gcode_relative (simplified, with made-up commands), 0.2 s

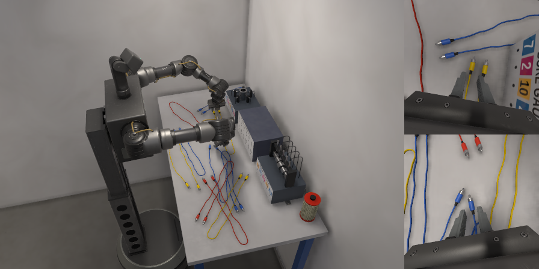R 524 36 48, -16 43 -89, 94 34 0, 25. L 597 368 63, 2 45 -89, 100 -4 0, 26. Base. Camera 145 -1315 1413, 15 72 -67, 97 -24 -4

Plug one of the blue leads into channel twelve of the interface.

T1 G91 G1 X-3.6 Y10.2 Z-15.7
